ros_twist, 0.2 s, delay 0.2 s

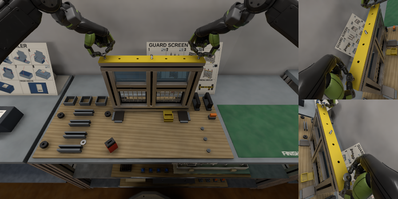R 571 -191 346, 0 0 -100, 71 71 0, 10, tips 17 29 107, 18 64 108, 6 44 67, -10 41 60, -21 40 55. L 572 173 346, 0 0 -100, -70 71 0, 9, tips 17 -30 107, 18 -64 108, 6 -44 67, -10 -41 60, -21 -40 55. Base. Head 0 49. Camera 103 0 626, 66 0 -75, 0 -100 0

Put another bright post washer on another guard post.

right_twist: {linear: {x: 0.004, y: 0.001, z: -0.024}, angular: {x: 0.00, y: 0.00, z: 0.00}}
right_gripper: {position: 0.000}
right_thumb: {thumb_x: 0.000, thumb_y: 0.000, thumb_z: 0.000}
right_index: {index_x: 0.000, index_y: 0.000, index_z: 0.000}
right_middle: {middle_x: 0.000, middle_y: 0.000, middle_z: 0.000}
right_ring: {ring_x: 0.000, ring_y: 0.000, ring_z: 0.000}
right_little: {little_x: 0.000, little_y: 0.000, little_z: 0.000}
left_twist: {linear: {x: -0.003, y: 0.000, z: -0.022}, angular: {x: 0.00, y: 0.00, z: 0.00}}
left_gripper: {position: 0.000}
left_thumb: {thumb_x: 0.000, thumb_y: 0.000, thumb_z: 0.000}
left_index: {index_x: 0.000, index_y: 0.000, index_z: 0.000}
left_middle: {middle_x: 0.000, middle_y: 0.000, middle_z: 0.000}
left_ring: {ring_x: 0.000, ring_y: 0.000, ring_z: 0.000}
left_little: {little_x: 0.000, little_y: 0.000, little_z: 0.000}
cmd_vel: {linear: {x: 0.000, y: 0.000}, angular: {z: 0.00}}
head: {pan: 0.00, tilt: 0.00}
